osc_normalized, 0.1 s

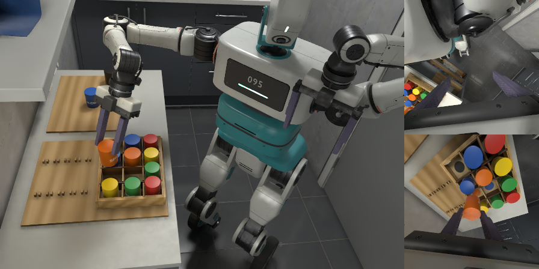R 481 -270 167, 41 3 -91, -8 100 0, 52. L 218 215 333, 0 0 -100, 0 100 0, 128. Base. Camera 933 326 911, -62 -38 -68, -59 80 9

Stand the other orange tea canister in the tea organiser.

[0.013, 0.027, -0.026, -0.002, -0.004, 0.015, 0.36, 0.000, 0.000, 0.000, 0.000, 0.000, 0.000, -1.00, 0.000, 0.000, 0.000]
